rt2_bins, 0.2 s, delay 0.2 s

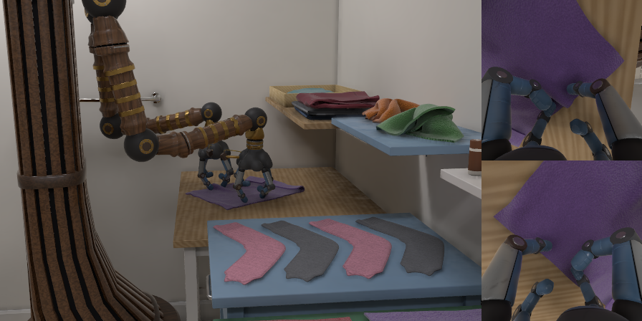R 566 -124 760, -2 7 -100, 91 42 1, 61, tips 0 -39 177, 34 0 132, 0 42 179, -34 0 133. L 474 78 760, 4 -6 -100, -91 -41 -1, 39, tips 0 27 177, 35 0 132, 0 -31 179, -34 0 132. Camera 46 -1943 1282, 25 95 -20, 97 -26 -1

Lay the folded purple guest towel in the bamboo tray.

0 128 128 128 128 128 128 199 128 133 128 128 128 128 128 125 128 128 128 128 128 128 128 128 128 128 206 128 128 128 128 128 128 128 128 128 128 128 128
